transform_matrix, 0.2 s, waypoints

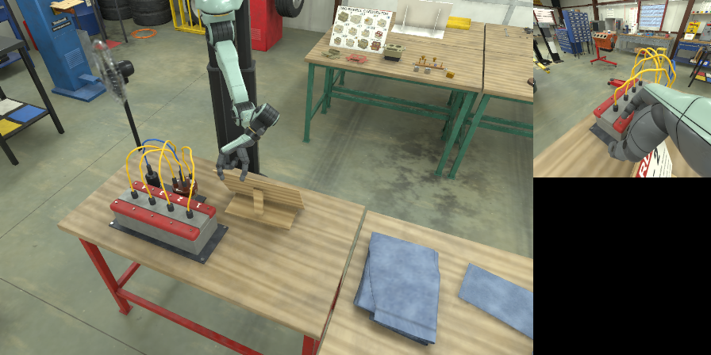R 766 146 280, 54 0 -84, -2 -100 -1, 35, tips 19 19 149, 19 93 150, 8 53 90, -14 49 80. Base. Camera 1749 381 1186, -73 -8 -67, -9 100 -2
matrix: 0.842 -0.020 0.539 0.766 -0.024 -1.000 0.000 0.146 0.538 -0.013 -0.843 0.280; gripper: 0.035; thumb: 0.019 0.019 0.149; index: 0.019 0.093 0.150; middle: 0.008 0.053 0.090; ring: -0.014 0.049 0.080
base: 0.000 0.000 0.000

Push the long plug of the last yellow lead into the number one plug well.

matrix: 0.754 -0.025 0.657 0.732 -0.019 -1.000 -0.016 0.174 0.657 -0.001 -0.754 0.305; gripper: 0.036; thumb: 0.020 0.018 0.148; index: 0.019 0.094 0.149; middle: 0.008 0.053 0.089
